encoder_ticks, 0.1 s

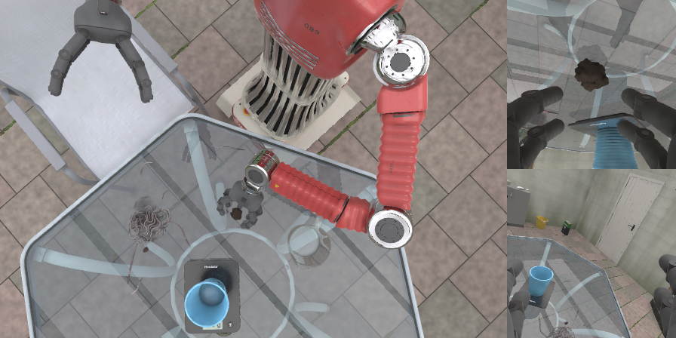R joints 61 31 -20 131 57 -70 87, 518 -70 542, 68 72 -11, 69 -59 42, 126, tips 18 -74 147, 18 74 147, -18 74 147, -18 -74 147. L joints 63 51 -88 120 23 -81 4, 524 244 61, 59 17 -79, -28 96 0, 56, tips 18 36 146, 18 -36 147, -18 -36 146, -18 36 147. Torso joints 395. Camera 445 248 1164, -5 -6 -100, -74 67 -1
2741,2402,1823,3539,2698,1251,3043,126,18,-74,147,18,74,147,-18,74,147,-18,-74,147,2769,2626,1045,3411,2307,1126,2093,56,18,36,146,18,-36,147,-18,-36,146,-18,36,147,395

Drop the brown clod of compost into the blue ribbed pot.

2741,2403,1823,3539,2698,1250,3043,126,18,-74,147,18,74,147,-18,74,147,-18,-74,147,2746,2615,1038,3373,2281,1158,2097,46,18,31,146,18,-31,147,-18,-31,146,-18,31,147,395
